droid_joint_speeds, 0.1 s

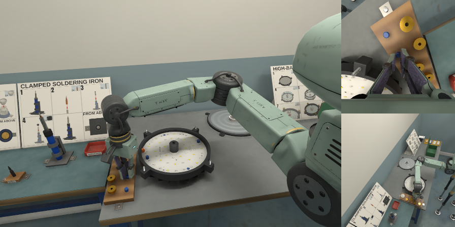R joints -6 103 -90 101 -77 88 -45, 499 426 37, 0 0 -100, 48 88 0, 11. Torso joints 589. Base. Camera 51 324 493, 88 -11 -47, -14 -99 -4

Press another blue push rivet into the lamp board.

[0.00, 0.00, 0.00, 0.00, 0.00, 0.00, 0.00, 1.00, 0.000, 0.000, 0.000, 0.00]
